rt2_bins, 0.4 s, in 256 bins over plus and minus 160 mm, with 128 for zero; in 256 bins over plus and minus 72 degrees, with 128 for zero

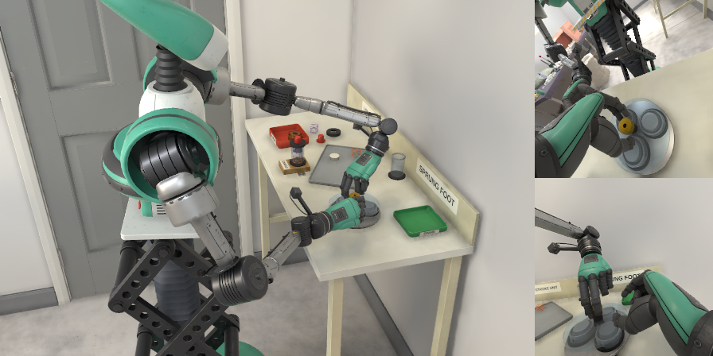R 476 126 87, 42 78 -46, 85 -16 50, 21, tips 16 22 124, 15 72 126, 7 44 74, -10 40 66, -21 39 59. L 499 210 70, 0 0 -100, 83 55 0, 38, tips 14 -20 124, 24 -74 126, 6 -73 125, -10 -41 58, -22 -41 52. Base. Camera 165 -1260 1020, 4 86 -51, 100 -7 -3

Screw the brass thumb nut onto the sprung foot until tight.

0 128 128 128 128 128 128 199 128 128 128 128 128 128 128 128 128 128 128 128 128 128 128 128 129 128 129 129 211 143 128 128 128 128 128 128 128 130 128 128 128 131 127 128 131 128 128 128
